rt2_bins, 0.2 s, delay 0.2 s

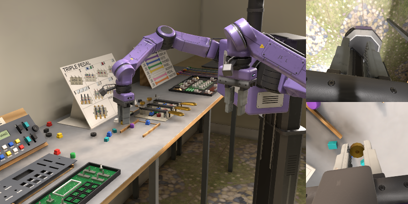R 572 -60 71, 1 0 -100, -39 92 0, 25. L 309 442 264, 0 0 -100, 61 -79 0, 27. Base. Camera 736 1379 597, -19 -94 -30, -98 20 0

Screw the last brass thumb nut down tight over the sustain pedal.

0 108 92 129 127 129 178 254 128 128 128 128 128 128 181 128 128 128
